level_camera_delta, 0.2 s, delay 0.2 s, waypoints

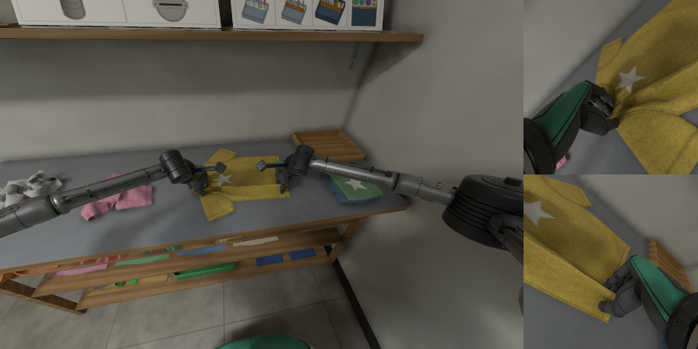R 78 467 460, -1 100 2, -13 -2 99, 23, tips 15 11 124, 21 48 125, 4 51 126, -12 48 122, -28 60 109. L -199 466 424, -1 100 0, 13 0 -99, 17, tips 15 -30 125, 21 -69 125, 4 -55 126, -12 -49 122, -27 -51 110. Base. Head -9 34. Camera 1283, 1 68 74, 100 -2 0

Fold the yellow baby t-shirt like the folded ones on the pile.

R501505498498500500477t504546487i498481490m501488494r500499500l500488500 L500504500499500500483t503471489i500512497m501509496r500492499l500492500 B500500500 E499500
